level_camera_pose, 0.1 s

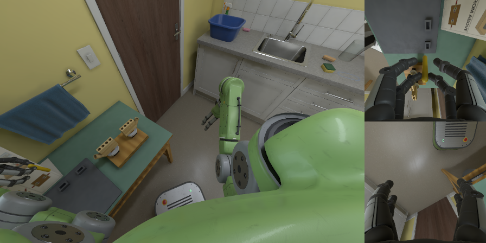R 196 584 378, 0 100 0, -93 0 -36, 126, tips 18 -74 147, 18 74 147, -18 74 147, -18 -74 147. L -641 530 105, 16 97 20, -81 1 59, 32, tips 19 24 147, 18 -24 147, -18 -13 148, -18 13 148. Base. Camera 803, 0 84 55, 100 0 0
R549646344500600500407500464126t500500500i500500500m500500500r500500500 L340632276516597520419501559032t500500500i500500500m500500500r500500500 B500500500

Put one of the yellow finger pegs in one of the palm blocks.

L345632290515597521419500559032m500512496r500488495
